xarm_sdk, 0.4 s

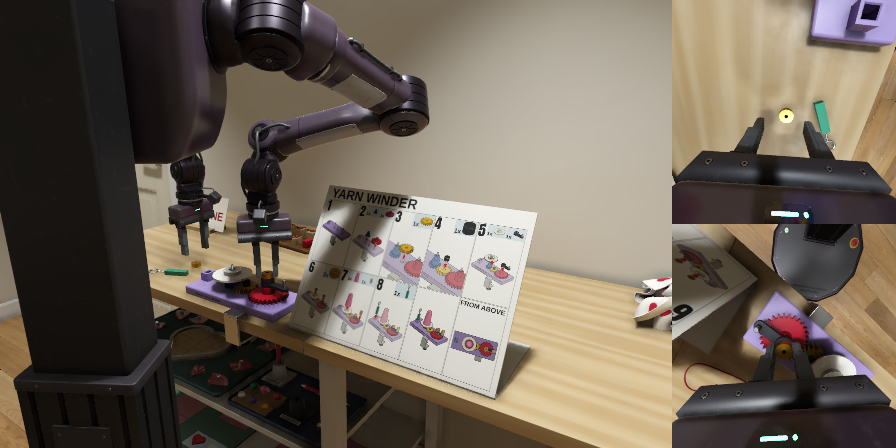R 304 -141 85, 0 0 -100, -24 97 0, 24. L 537 107 55, 0 0 -100, -87 50 0, 56. Base. Camera -680 -385 482, 96 9 -28, 9 -100 -2
right.set_servo_cartesian([304.1, -141.3, 85.3, -179.9, 0.0, -166.3])
right.set_gripper_position(186)
left.set_servo_cartesian([537.3, 107.1, 55.1, -179.9, 0.1, -120.0])
left.set_gripper_position(431)
base.move(0.0, 0.0, 0.0)

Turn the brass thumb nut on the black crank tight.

right.set_servo_cartesian([303.4, -142.0, 84.9, -179.9, 0.0, -182.8])
right.set_gripper_position(302)
left.set_servo_cartesian([537.1, 107.4, 55.4, -179.9, 0.2, -120.0])
base.move(-0.1, -0.1, 0.0)
